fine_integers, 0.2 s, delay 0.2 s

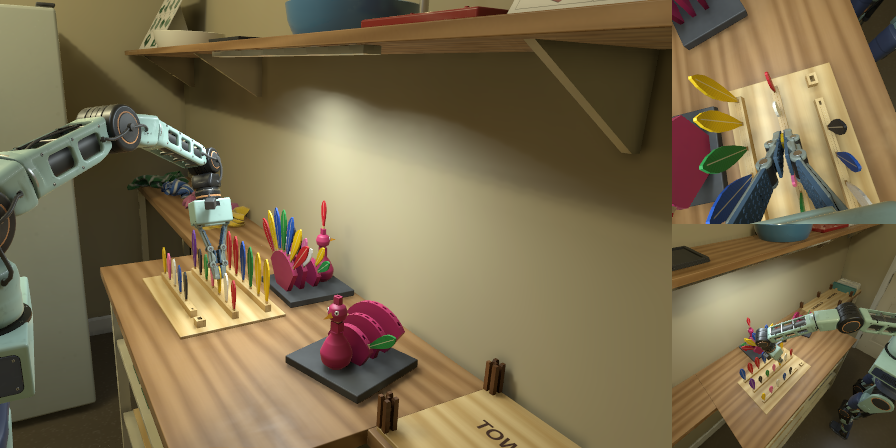R 507 396 940, 1 -34 -94, -100 -3 0, 3. Base. Camera 136 -848 1436, 48 84 -27, 87 -49 3
50730,39636,93994,20633,-20079,3633,345,0,0,0

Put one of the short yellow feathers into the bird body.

50714,39630,94383,20650,-20083,3625,0,1,-16,-1
